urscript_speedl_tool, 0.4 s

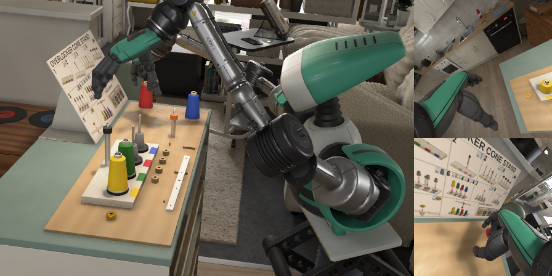R -177 615 1696, 1 100 -1, -74 2 67, 33, tips 15 14 124, 15 79 126, 6 44 74, -10 40 66, -21 39 59. L -131 376 997, 0 100 0, 99 0 15, 96, tips 15 12 123, 21 -106 124, 4 -106 125, -13 -107 122, -28 -104 102. Base. Camera 1627, 3 43 90, 100 -8 0

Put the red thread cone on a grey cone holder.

speedl(in_tool([-0.170, 0.160, 0.018, -0.01, 0.00, 0.40]), a=5) # right
rq_move(168) # right
set_thumb([0.000, 0.000, 0.000]) # right
set_index([0.000, 0.000, 0.000]) # right
set_middle([0.000, 0.000, 0.000]) # right
set_ring([0.000, 0.000, 0.000]) # right
set_little([0.000, 0.000, 0.000]) # right
speedl(in_tool([0.000, 0.000, 0.000, 0.00, 0.00, 0.00]), a=5) # left
rq_move(0) # left
set_thumb([0.000, 0.000, 0.000]) # left
set_index([0.000, 0.000, 0.000]) # left
set_middle([0.000, 0.000, 0.000]) # left
set_ring([0.000, 0.000, 0.000]) # left
set_little([0.000, 0.000, 0.000]) # left
set_base([0.000, 0.000, 0.000])
